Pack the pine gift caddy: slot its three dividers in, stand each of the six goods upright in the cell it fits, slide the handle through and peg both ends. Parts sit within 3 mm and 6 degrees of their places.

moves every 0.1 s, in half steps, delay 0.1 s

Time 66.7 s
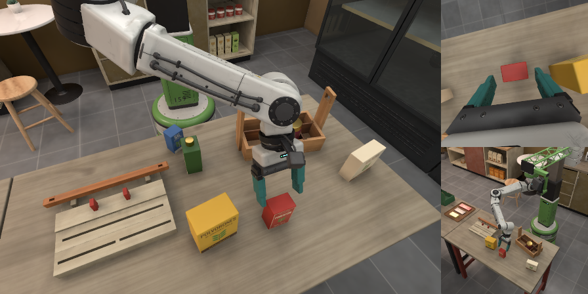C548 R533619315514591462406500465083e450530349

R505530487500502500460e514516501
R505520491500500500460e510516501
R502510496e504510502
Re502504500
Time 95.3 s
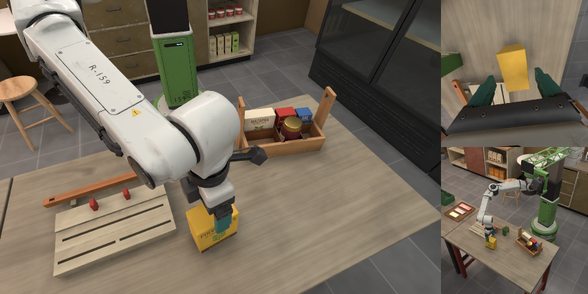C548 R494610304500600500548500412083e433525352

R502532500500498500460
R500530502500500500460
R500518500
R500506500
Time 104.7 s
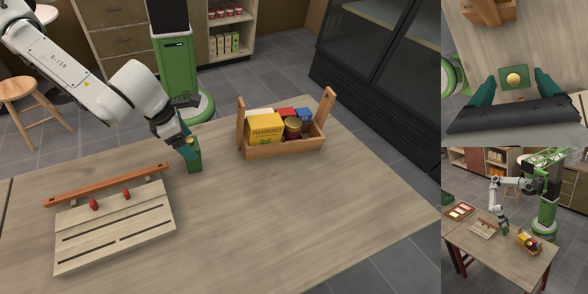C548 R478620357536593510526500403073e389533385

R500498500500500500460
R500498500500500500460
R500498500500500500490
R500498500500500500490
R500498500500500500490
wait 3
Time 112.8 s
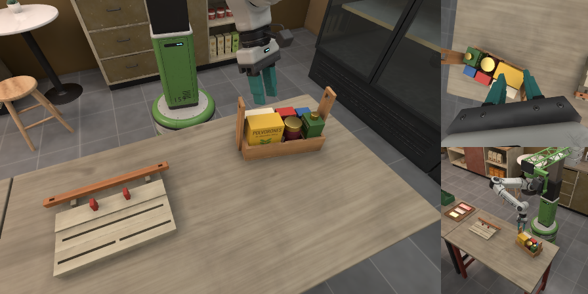C548 R525589367524593472424500435038e443500352

R449498489506538495500
R447500487506538495500
R447502487505536493500
R448502487505536493500
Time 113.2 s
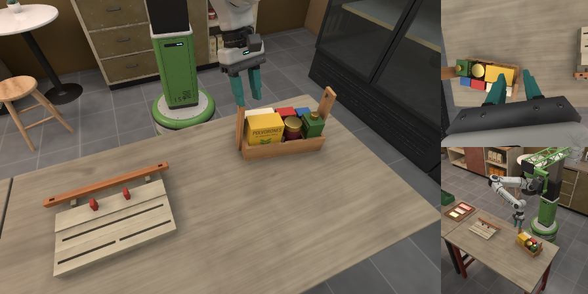C548 R514589365520593470409506458038e431502355

R448504487505538493500
R448506487505538493500e448506521
R448510487505538493500e452506523
R450512487503538494500
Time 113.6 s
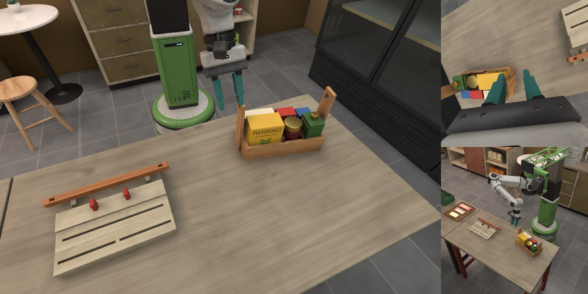C548 R503590362516594469402512485038e420503360

R450514487503538494500
R451516489504538496500
R451518489502538498500
R455520488500538500500
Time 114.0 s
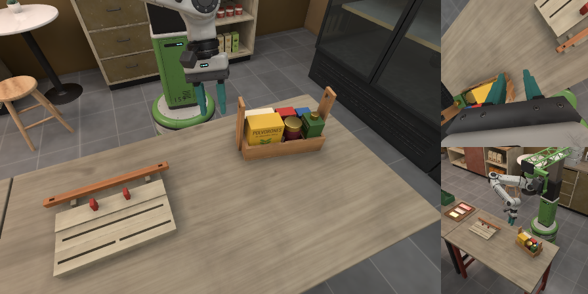C548 R493593359511594467402516514038e411508365

R455522488500538502500
R457524488500538502500
R459526488500538504500
R459528490501538506500e500518498
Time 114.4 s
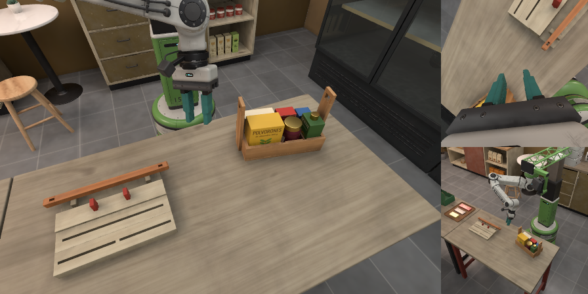C548 R484599357500594466410514540038e407513366

R463528492503538508500e505520493
R465528493503536508500
R465530493503536510500
R465532493503538510500
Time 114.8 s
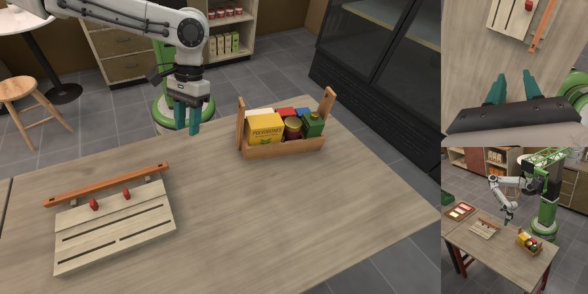C548 R476605355486594470423509563038e408518365

R467532493503538510500
R469534495503538510500
R469538495503536510500
R469542493503536508500
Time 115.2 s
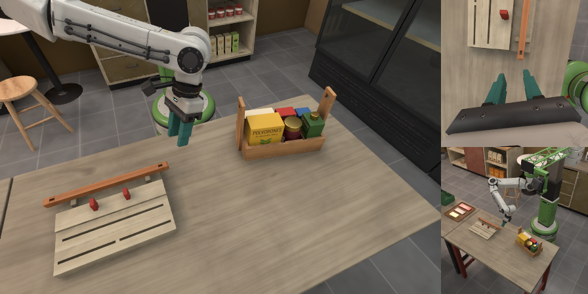C548 R469613354472593478443502582038e409525365

R467554493502534504500
R465564491500530504500
R471556493500518502500
R481540494500508500500
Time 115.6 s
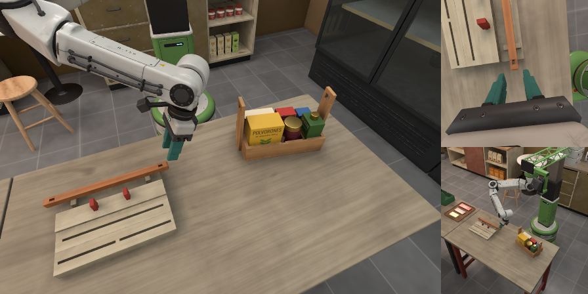C548 R462625352465593486462500592038e408534366

R492520497
hold
hold
hold
R498510498
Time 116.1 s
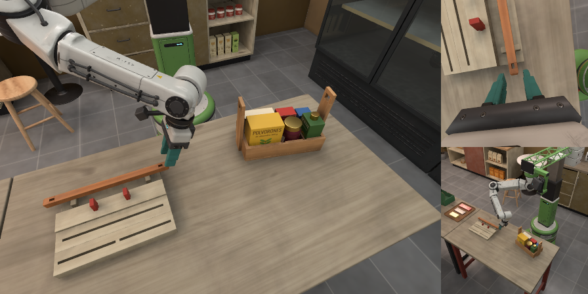C548 R461627352465593486462500593038e408536367

R496520496
R491532495
R487536495500500500463
R487534495
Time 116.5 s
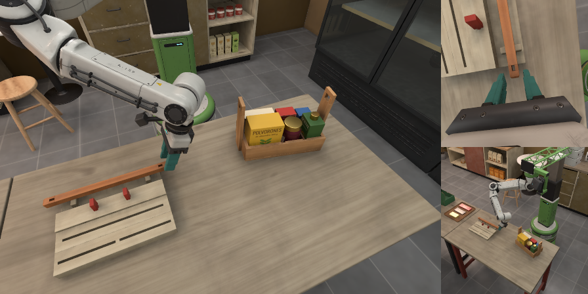C548 R459634351465593486462500593038e408539368

R490524497
R494514499
hold
hold
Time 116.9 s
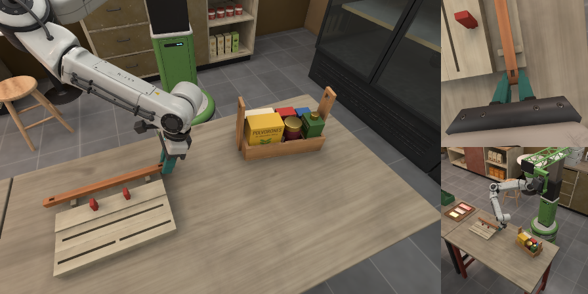C548 R458637350465593486463500593019e407541369

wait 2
R500484500
R500468500
R500446500500492502500e495456492
R498436500500484502500
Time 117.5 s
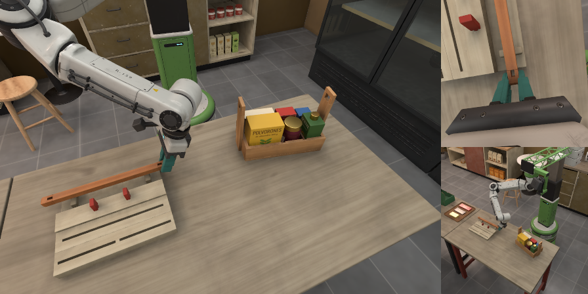C548 R458633350466593486462500592019e406536368

R494444499500474500500
R490462499500466500500
R490476501500462502500
R490482501498462502500
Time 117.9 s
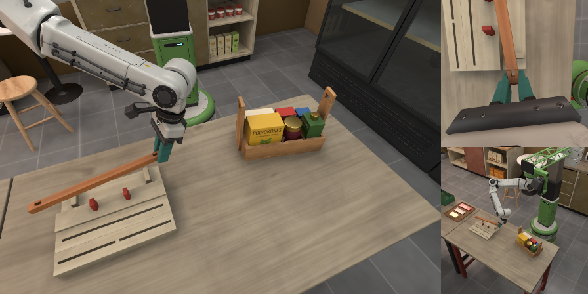C548 R457622350469593479443500582019e403526370

R490484501498464500500
R490484501500464500500
R490484501500462502500
R490484501500462502500
